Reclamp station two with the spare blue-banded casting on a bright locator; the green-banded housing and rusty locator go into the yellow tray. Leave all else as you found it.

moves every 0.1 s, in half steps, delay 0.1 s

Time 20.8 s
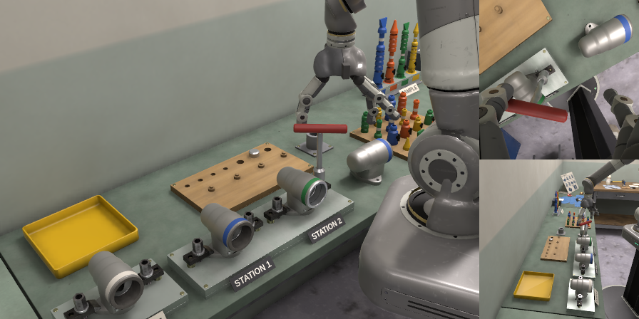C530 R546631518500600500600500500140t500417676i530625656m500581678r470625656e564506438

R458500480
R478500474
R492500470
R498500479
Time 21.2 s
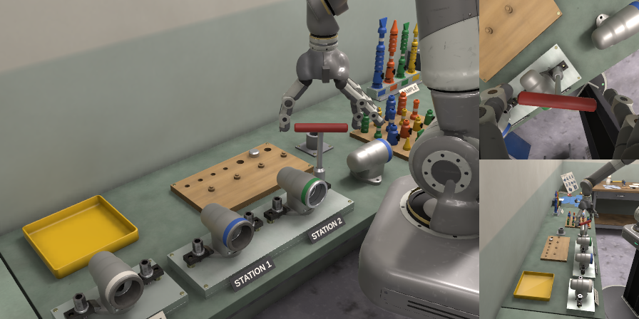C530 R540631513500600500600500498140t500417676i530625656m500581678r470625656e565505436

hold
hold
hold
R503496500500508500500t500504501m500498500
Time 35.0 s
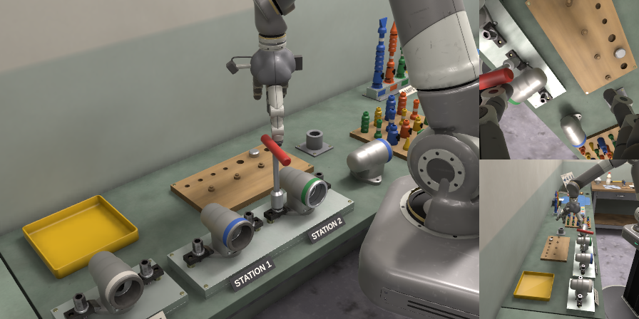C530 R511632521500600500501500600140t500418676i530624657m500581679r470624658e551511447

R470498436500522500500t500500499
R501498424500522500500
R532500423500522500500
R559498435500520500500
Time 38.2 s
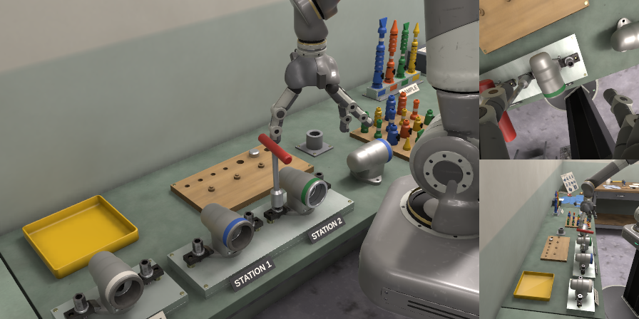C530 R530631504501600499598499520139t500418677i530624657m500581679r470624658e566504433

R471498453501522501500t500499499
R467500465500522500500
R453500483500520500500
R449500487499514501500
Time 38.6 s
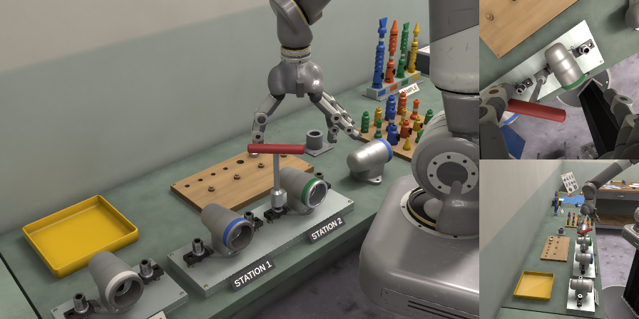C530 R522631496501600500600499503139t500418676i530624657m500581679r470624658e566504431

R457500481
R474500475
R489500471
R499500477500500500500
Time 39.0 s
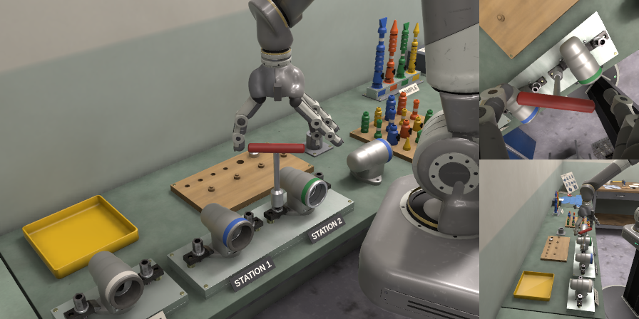C530 R514631492500600500600500498140t500417676i530624657m500581679r470624658e566504430

R501500490
hold
hold
R501496499500510500500t500502500
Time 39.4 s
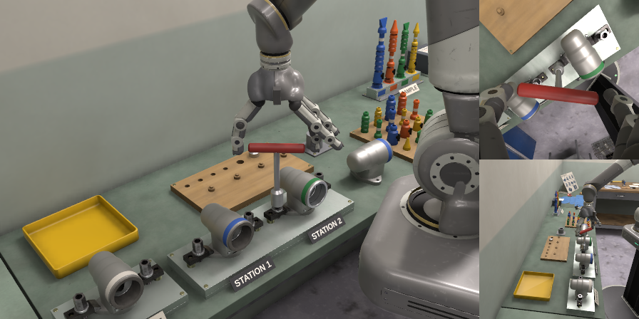C530 R514631490500600500600500498140t500417676i530624657m500581679r470624658e566504430

R501494499500518500500t500505500m500496499
R501496499500512500500t500505500
R501500501500504500500t500504500m500496500
R501502501m500495500
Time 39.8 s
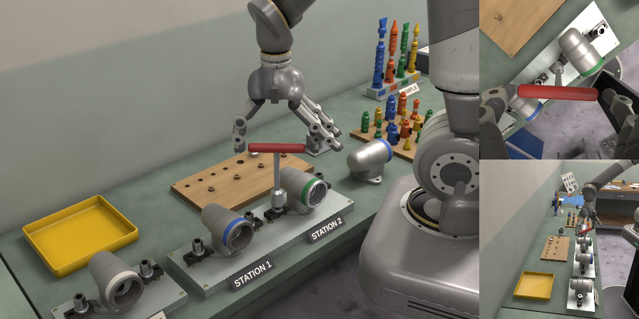C530 R514630490500600500599500490132t500422676i530624657m500577678r470624658e567504429

R500504500t500502500m500495500
Rt500502500m500495500
Rt500503500m500495500
Rt500503500m500495500
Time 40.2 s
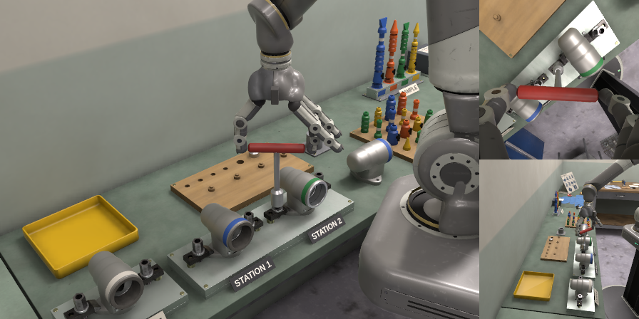C530 R514631490500600500599500490121t500425676i530624657m500570678r470624658e567504429

Rt500503500m500495500
Rt500503500m500495500
Rt500499500m500499500
Rt500509501i500497502m500483501r500499501
Rt500521502i500493506m500467500r500496504
Rt500530501i500492506m500456496r500492507
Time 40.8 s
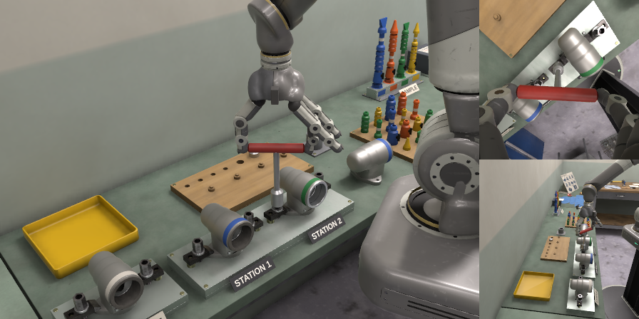C530 R514631490500600500599500490114t500427676i530621660m500565678r470623659e567504429

Ri500492506r500491507
Rt500532500i500492506m500455495r500492506
Ri500492505r500492506
R500500500500494500500t500531500i500492505r500492505
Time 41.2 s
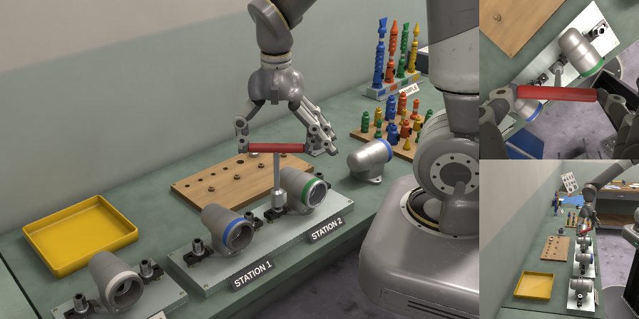C530 R514631490500600500600500490113t500429676i530610668m500565678r470612668e567504429

R500500500500460500500i500492505r500492505
R501500501500424500500i500492505r500496502
R501500501500406500500i500492505r500495503
R499500501500404500500i500491504m500454494r500495503
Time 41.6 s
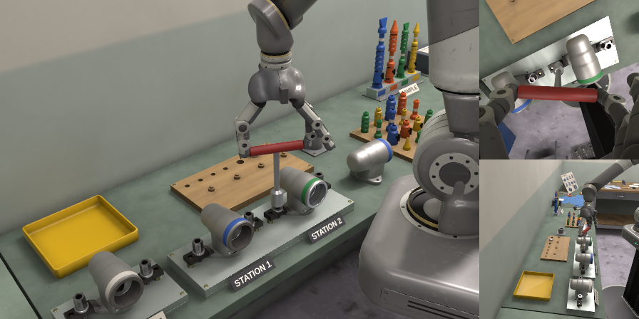C530 R514631490500600500593500537113t500429676i530602673m500565678r470605671e567504429

R499500501500404500500
R499500501500404500500i500495502
R500498500500404500500
R500498500500406500500
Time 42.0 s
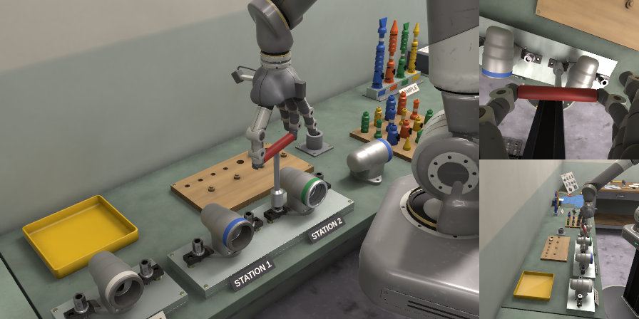C530 R514631490500600500535500594113t500429676i530595676m500565678r470601674e567504430

R499498499500406500500
R499498499500404500500
R499498499499404499500
R499498499499406499500
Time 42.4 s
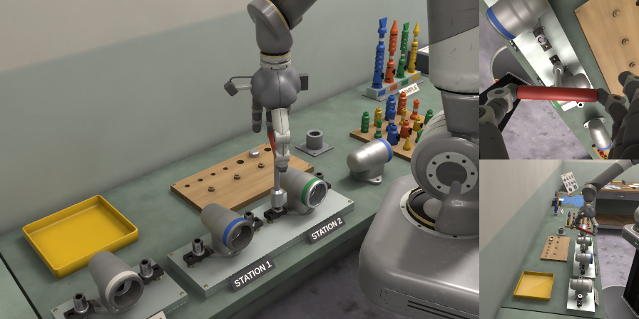C530 R514631490500600501472499596113t500429676i530595676m500565678r470601674e567504430

R499498499497406500500
R500498500499404501500
R500498500500404500500
R500498500500404500500
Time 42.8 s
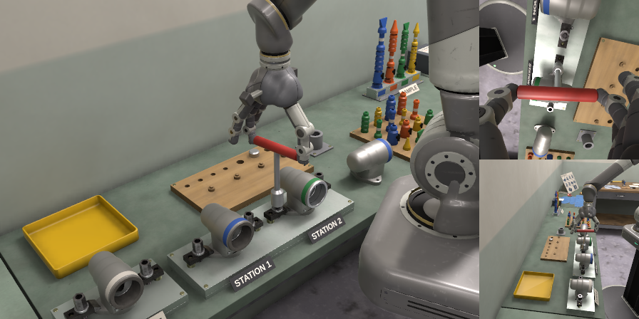C530 R513631490500600500415499553113t500428676i530595676m500565678r470601674e567504430

R500498500499404499500
R501498499499406499500
R501498499500416500500
R501496499500456500500
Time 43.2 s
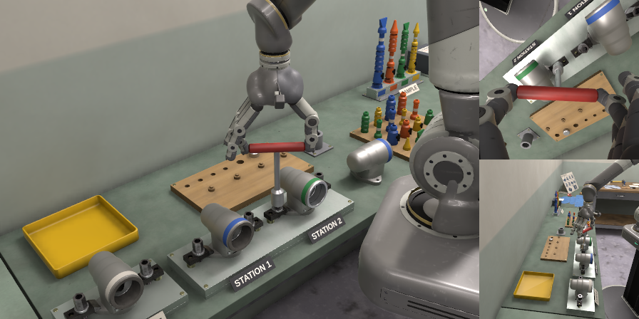C530 R513631490499600500401499486113t500428676i530595676m500565678r470601674e567504430

R500496500501494499500
hold
hold
R501496499
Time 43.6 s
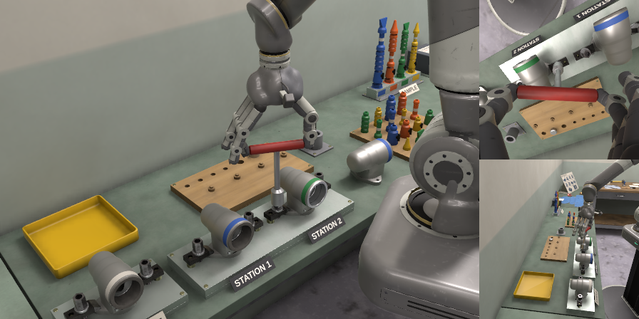C530 R513630490500600500401500483113t500428676i530595676m500565678r470601674e568504430

R500482500
R501466501
R503458500
R497460503500504500500
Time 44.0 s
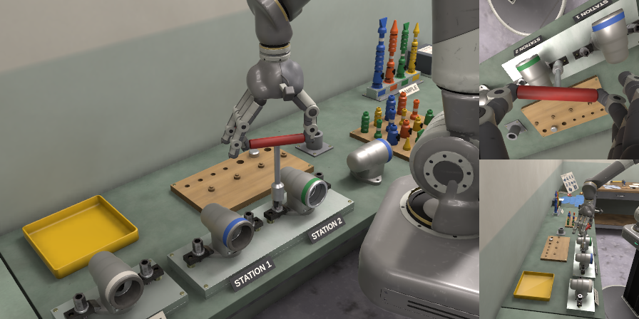C530 R514624490500600501401500483113t500428676i530595676m500565678r470601674e571503428

R476480522500522500500
R454502545499542499500
R439514564499556499500
R438514574500564500500
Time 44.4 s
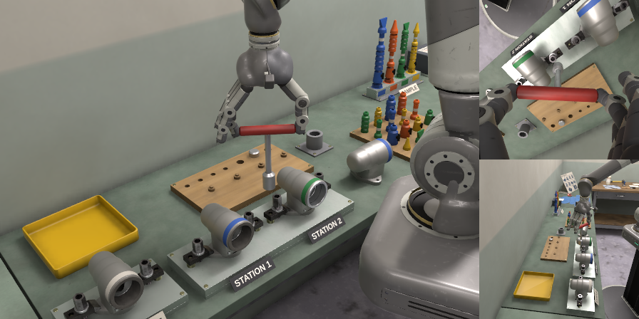C530 R505623498501600500401501511113t500428676i530595676m500565678r470601674e561505434

R461512584501568501500
R490512595501570501500
R521510597501570501500
R545506592501570501500
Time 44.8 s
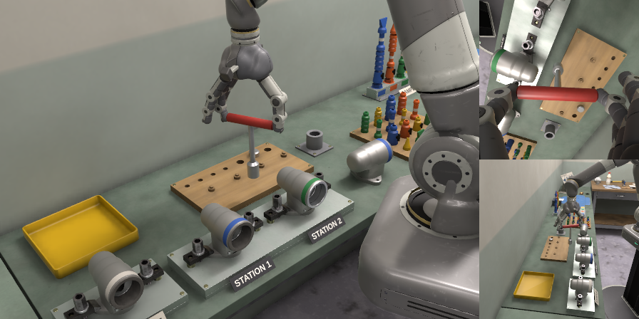C530 R501626518501600499420501560113t500428676i530595676m500565678r470601674e548511445

R559502586501568501500
R563502585501568501500
R561504583501568501500e480522536
R561504583503568500500
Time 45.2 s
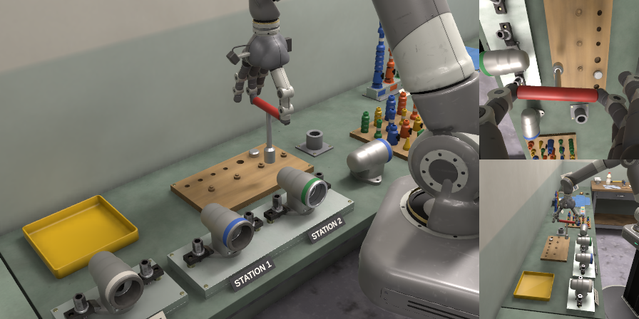C530 R515627537500600499462501592113t500428676i530595676m500565678r470601674e544516453

R561502583503568500500
R561502583500568500500
R560504585500568500500
R560504585503568500500
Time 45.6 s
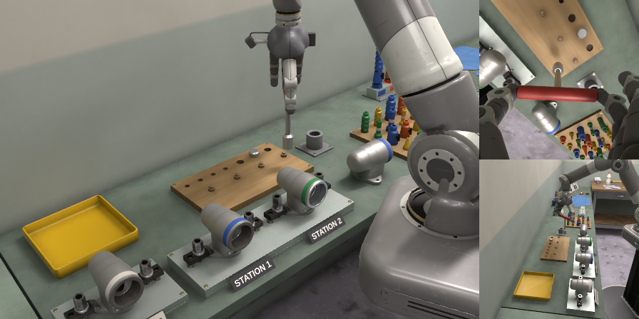C530 R528628556500600499514501599113t500428676i530595676m500565678r470601674e540523465

R561502583503568500500
R560502582501568499500
R557506579501564499500
R551508571503556500500
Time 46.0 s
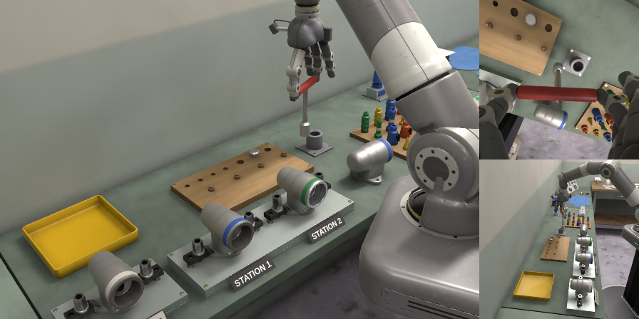C530 R541630574501600499561500579113t500428676i530595676m500565678r470601674e539534479

R538512550501542501500
R523514531501526501500
R509510514
hold
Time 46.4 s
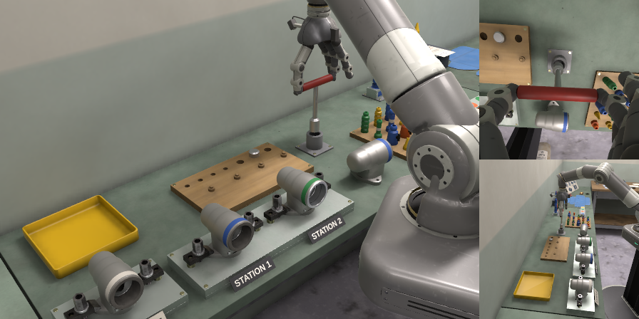C530 R547633582500600499577501563113t500428676i530595676m500565678r470601674e540541486

hold
R499496499501500499500
hold
hold
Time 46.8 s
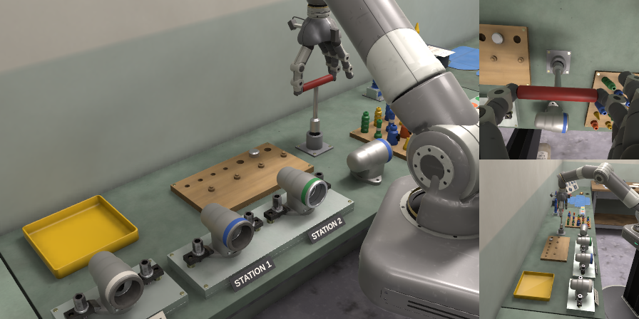C530 R547632582500600500577500563113t500428676i530595676m500565678r470601674e540541486

R501502499
R500506500
R500506500
R500508500
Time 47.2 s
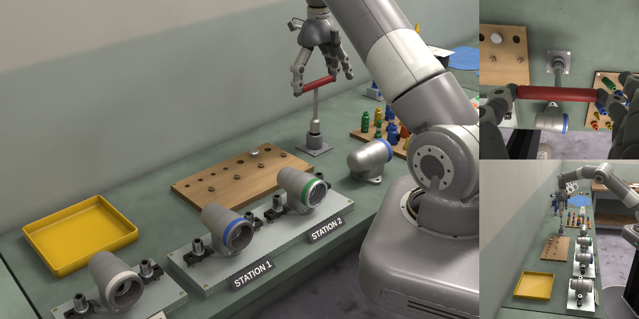C530 R547634582500600500577500564113t500428676i530595676m500565678r470601674e539541486

R501518499
R500530500
R500540500
R500542500
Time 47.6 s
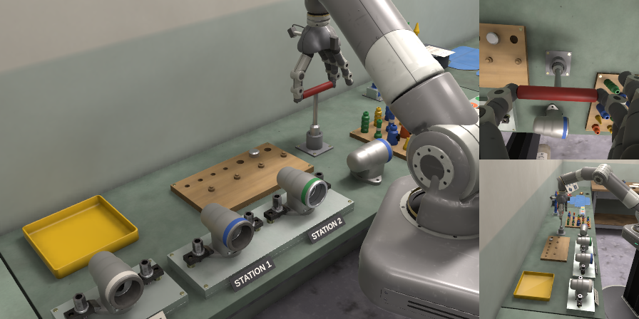C530 R547641582500600500577500564113t500428676i530595676m500565678r470601674e539543487

R500534500
R501524499
R501512499
hold
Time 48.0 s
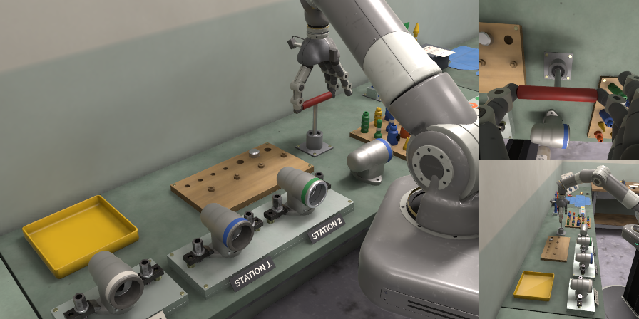C530 R547646582500600500577500563113t500428676i530595676m500565678r470601674e538545489

hold
Rt500523501m500465498r500499500
R500498500t500508501m500488501
Rt500499500m500501500r500501500
Rt500498500m500502500r500501500
Rt500497500m500503500
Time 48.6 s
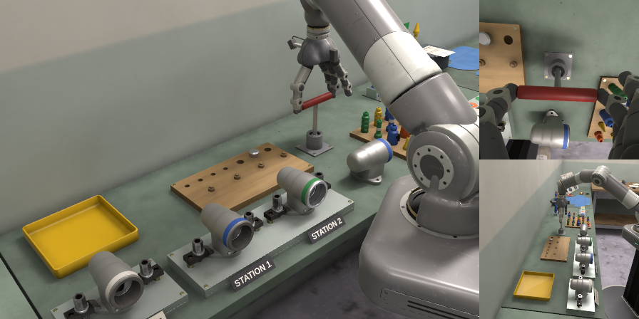C530 R547646582500600500577500564118t500426676i530595676m500567678r470601674e538545489

Rt500496500m500503500
Rt500489501i500514493m500514500r500511493
Rt500489500i500517491m500512500r500517489
Rt500494500i500520488r500517488
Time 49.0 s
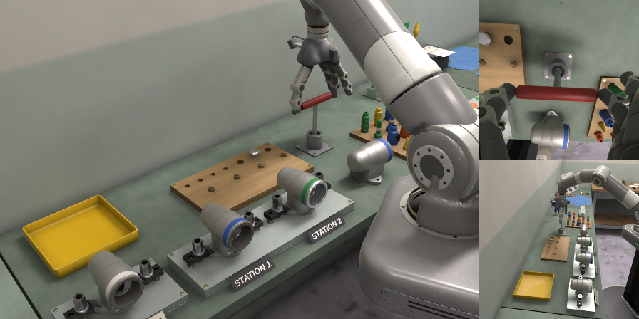C530 R547646582500600500577500564138t500417676i530605671m500578678r470609669e538545489

R500496500t500506500i500520486m500492500r500515488
R500482500t500511500m500489500
R500468494500496500500m500489500
R497462477500484500500t500506500m500489500
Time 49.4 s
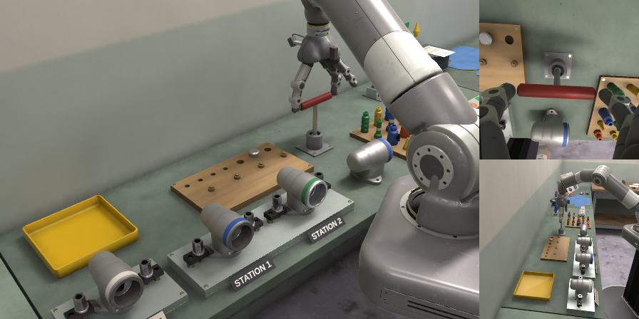C530 R547642582500600500576500564123t500424676i530624658m500570678r470623658e539543487

R495466456500470500500t500505500m500489500
R491478431500456500500t500506500m500489500
R492488412500446500500t500508500m500489500
R491494403499440499500t500509499m500489500
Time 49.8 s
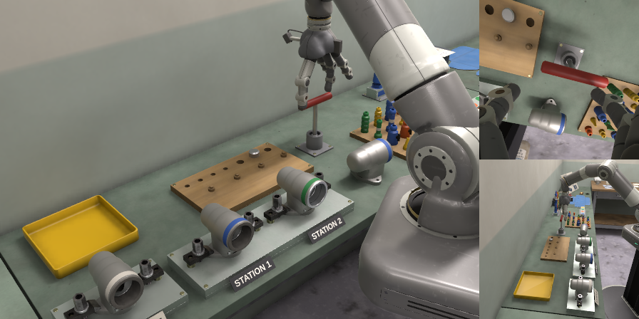C530 R545637568500600501553499585104t500430677i530624658m500557678r470624657e541530476

R491498400497440500500t500509499m500488500
R492500401497442500500t500509500m500488500
R492500401499440499500t500509500m500488500
R491500403499440499500t500510500m500488500
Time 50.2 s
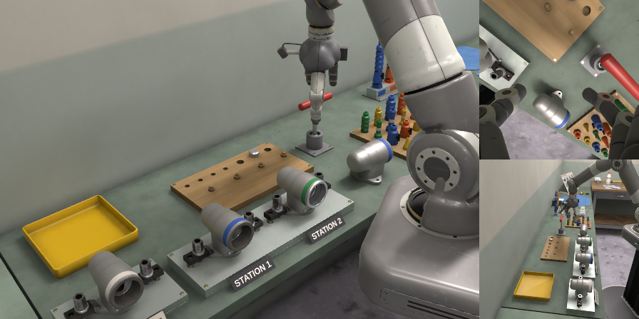C530 R543637543500600501503499600077t500441676i530624658m500541678r470624657e548517460

R489500401497442500500t500510500m500488500
R491500403497442500500t500510500m500487500
R491506403499440499500t500511500m500494500
R491522408499440499500t500512500m500495500
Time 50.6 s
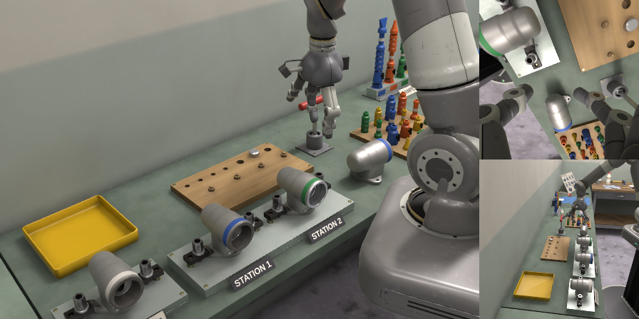C530 R541637524500600501463499593055t500451676i530624658m500529678r470624657e558509446

R492542421499446499500t500512500
R496562449497462500500t500512500
R496568472497478500500t500512500
R498558490t500504499m500493498
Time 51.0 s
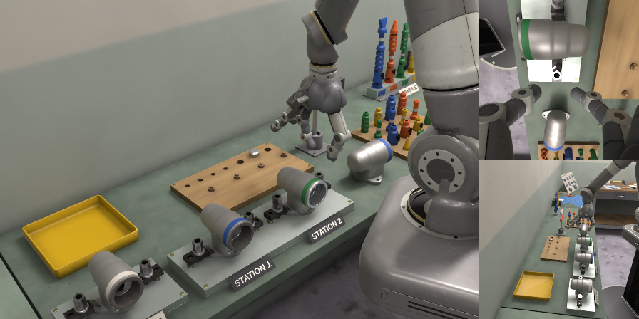C530 R540651511500600500436500577038t500466676i530624658m500527678r470624657e557509446

R500540497t500502500m500499500
R501518499t500503499m500497499
Rt500510498i500498501m500490497r500496504
R500500500500500500500t500504500i500501499m500502500r500501499
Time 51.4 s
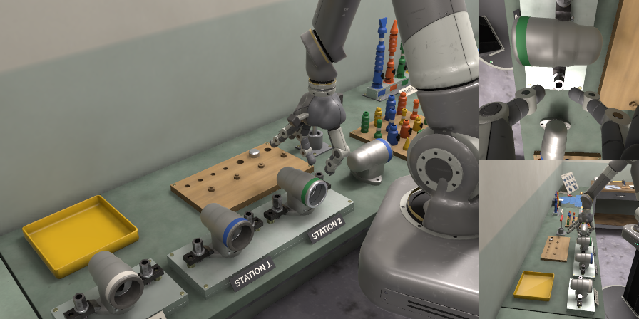C530 R540655511500600500436500577031t500469675i530623659m500523677r470624658e555510449

R500500500i500503497r500501499
R500506500t500499501i500503497
R500522500i500504496
R500538500i500504496
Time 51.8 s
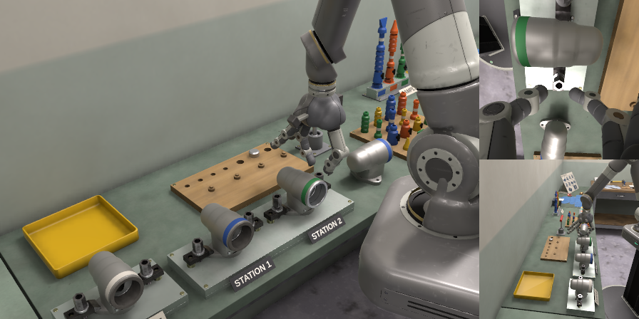C530 R540657511500600500436500577032t500471676i530620661m500526678r470625657e554511450

R499538501
R500530500t500505500i500504496m500496500
R500516500
R500506500t500505500
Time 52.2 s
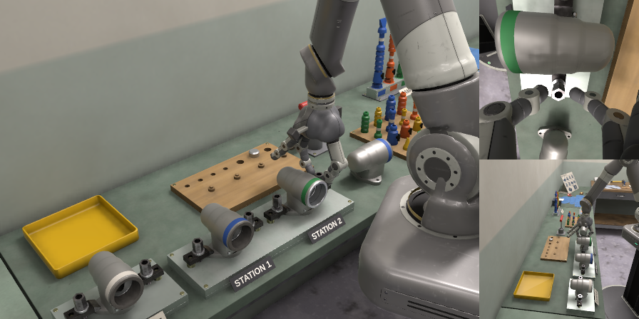C530 R540664512500600500436500577026t500474676i530620661m500523678r470625657e551514455

Rt500505500m500496500
R500502500t500505500m500496500
R500502500t500505500
R500502500t500505500m500496500
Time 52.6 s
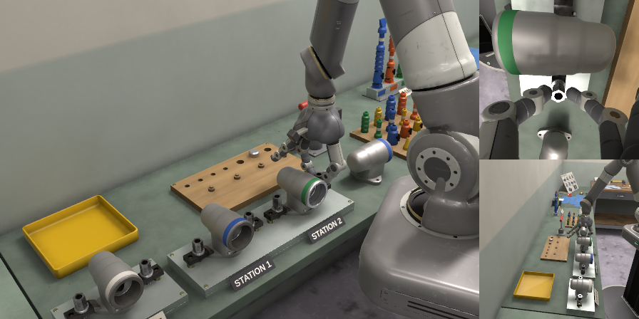C530 R540664511500600500436500577018t500478676i530620661m500520678r470625657e550514455

Rt500499500m500496501
hold
Rt500505498i500504496m500495498r500499501
Rt500512496i500501499m500488494r500493506
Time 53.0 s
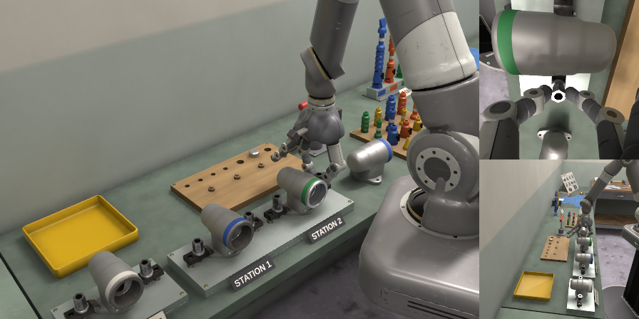C530 R540664512500600500436500577016t500478676i530620661m500517679r470625657e550514456

R500496500t500517494i500497503m500481491
R500478500i500494505m500481491r500492506
R496470507i500493505m500480491r500492506
R481484529i500493505r500492506e486506500
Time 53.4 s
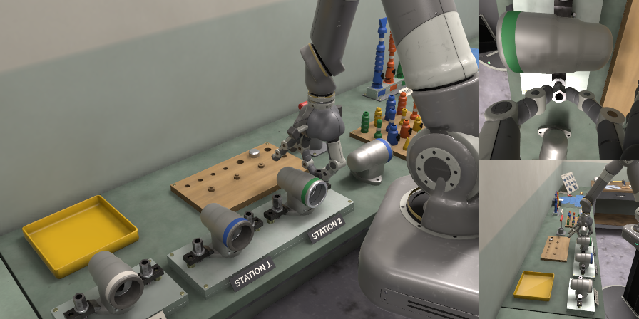C530 R540660512500600500436500577013t500481675i530614666m500517678r470616664e552513453

R466502553r500492505e465524528
R452516573i500495503r500492505
R444520579i500495503r500492505
R432524571i500495503r500492505
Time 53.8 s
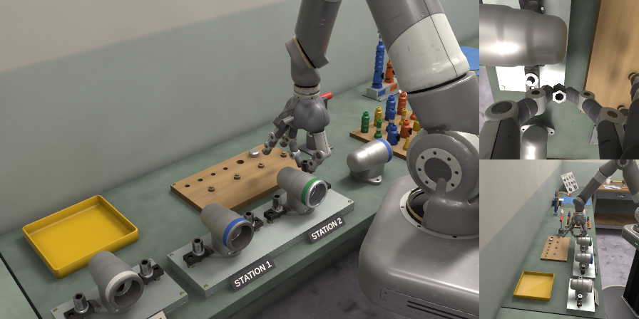C530 R530663526500600499436501577013t500481675i530607671m500517678r470606671e543520462

R421526554i500495503r500492505
R412530532
R417530512
R438530501
